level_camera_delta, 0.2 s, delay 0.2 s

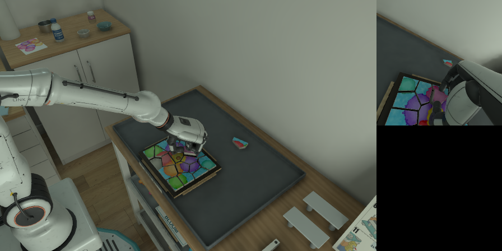R -21 773 701, 0 100 0, 96 0 27, 17, tips 25 40 155, 25 91 157, 9 65 89, -15 61 80, -31 59 72. Base. Camera 807, -2 68 74, 100 3 0

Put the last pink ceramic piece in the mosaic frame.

R500502501500500500485t501506498i501493498m500499501r500500500l501500500 B500500500
